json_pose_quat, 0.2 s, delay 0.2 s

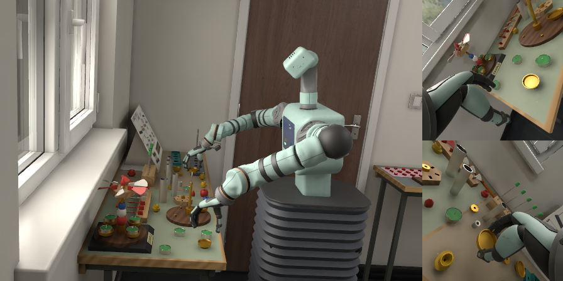R 448 -314 80, 1 -1 -100, 100 8 1, 39, tips 13 11 105, 20 63 105, 5 63 105. L 420 381 113, 0 0 -100, -91 42 0, 61, tips 12 -2 105, 20 -76 105, 5 -76 105. Base. Camera 532 1634 689, -8 -97 -23, -99 6 9
{"right": {"position": [0.448, -0.314, 0.080], "rotation": [0.007, 0.679, 0.734, -0.002], "gripper": 0.039, "thumb": [0.013, 0.011, 0.105], "index": [0.020, 0.063, 0.105], "middle": [0.005, 0.063, 0.105]}, "left": {"position": [0.420, 0.381, 0.113], "rotation": [0.000, -0.539, 0.842, 0.001], "gripper": 0.061, "thumb": [0.012, -0.002, 0.105], "index": [0.020, -0.076, 0.105], "middle": [0.005, -0.076, 0.105]}, "base": [0.000, 0.000, 0.000]}

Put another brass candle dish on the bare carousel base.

{"right": {"position": [0.438, -0.218, 0.106], "rotation": [0.003, 0.637, 0.771, -0.001], "gripper": 0.024, "thumb": [0.013, 0.024, 0.102], "index": [0.020, 0.057, 0.105], "middle": [0.005, 0.055, 0.103]}, "left": {"thumb": [0.012, -0.003, 0.105], "index": [0.020, -0.075, 0.105]}}
